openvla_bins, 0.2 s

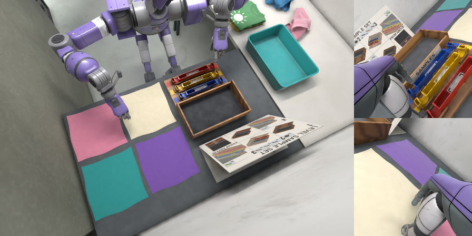R -257 -26 926, -3 31 95, 54 81 -25, 28, tips 15 17 125, 15 76 126, 6 44 74, -10 40 66. L 184 -318 937, -4 31 95, -8 -95 31, 43, tips 18 -9 122, 14 -90 124, 7 -44 74, -10 -40 66. Base. Camera 933, 4 -32 -95

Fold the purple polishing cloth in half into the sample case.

128 128 128 128 128 128 75 128 128 128 128 128 128 128 128 128 128 128 128 128 128 128 128 128 128 182 127 132 127 128 124 127 128 128 128 128 128 128 128 128 128
